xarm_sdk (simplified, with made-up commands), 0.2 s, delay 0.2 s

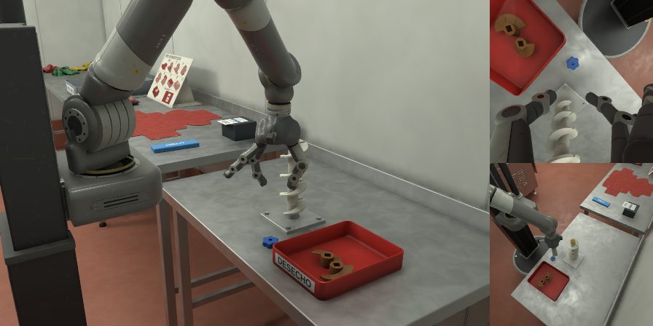R 481 -45 178, -1 1 -100, -66 75 2, 54, tips 0 -40 176, 30 124 157, 0 37 178, -30 122 159. Camera -142 -956 610, 47 82 -33, 86 -50 -1
arm.set_servo_cartesian([481.1, -45.4, 177.6, 179.1, 0.0, -138.8])
arm.set_gripper_position(300)
arm.move_thumb(0.0, -39.8, 175.7)
arm.move_index(30.3, 124.4, 157.1)
arm.move_middle(0.0, 37.3, 178.1)
arm.move_ring(-30.3, 122.5, 159.0)

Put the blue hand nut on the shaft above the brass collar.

arm.set_servo_cartesian([453.4, -63.1, 94.0, 179.8, 0.2, -129.4])
arm.set_gripper_position(301)
arm.move_thumb(0.0, -39.9, 175.6)
arm.move_index(30.3, 124.5, 157.0)
arm.move_middle(0.0, 37.3, 178.0)
arm.move_ring(-30.3, 126.0, 155.6)
